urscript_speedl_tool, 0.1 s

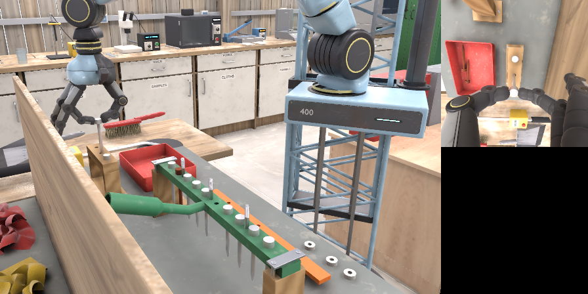R -321 304 975, -1 100 -1, -85 -1 -52, 13, tips 0 -21 157, 30 105 172, 0 16 159, -30 105 172. Camera 495, 0 36 93, 100 1 0

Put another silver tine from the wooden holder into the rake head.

speedl(in_tool([0.014, 0.001, -0.210, 0.00, 0.00, 0.00]), a=5)
rq_move(255)
set_thumb([0.000, 0.000, 0.000])
set_index([0.000, 0.000, 0.000])
set_middle([0.000, 0.000, 0.000])
set_ring([0.000, 0.000, 0.000])
